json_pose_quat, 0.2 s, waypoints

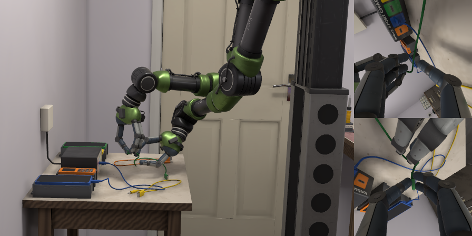R 480 -34 926, -9 34 -93, -85 46 25, 2, tips 0 -10 144, 12 9 146, -12 9 147. L 444 -71 892, 85 39 -35, -48 32 -81, 17, tips 0 17 145, 12 -16 147, -12 -16 147. Base. Camera 393 1727 1347, -4 -98 -17, -100 3 3
{"right": {"position": [0.480, -0.034, 0.926], "rotation": [0.048, -0.492, 0.852, 0.175], "gripper": 0.002, "thumb": [0.000, -0.010, 0.144], "index": [0.012, 0.009, 0.146], "middle": [-0.012, 0.009, 0.147]}, "left": {"position": [0.444, -0.071, 0.892], "rotation": [0.544, -0.554, 0.605, -0.175], "gripper": 0.017, "thumb": [0.000, 0.017, 0.145], "index": [0.012, -0.016, 0.147], "middle": [-0.012, -0.016, 0.147]}, "base": [0.000, 0.000, 0.000]}

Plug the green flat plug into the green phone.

{"right": {"gripper": 0.000, "thumb": [0.000, -0.003, 0.142], "index": [0.012, 0.002, 0.143], "middle": [-0.012, 0.002, 0.144]}, "left": {"position": [0.449, -0.070, 0.890], "rotation": [0.545, -0.574, 0.590, -0.157], "gripper": 0.012, "thumb": [0.000, 0.015, 0.145], "index": [0.012, -0.014, 0.147], "middle": [-0.012, -0.014, 0.147]}, "base": [0.000, -0.001, 0.000]}
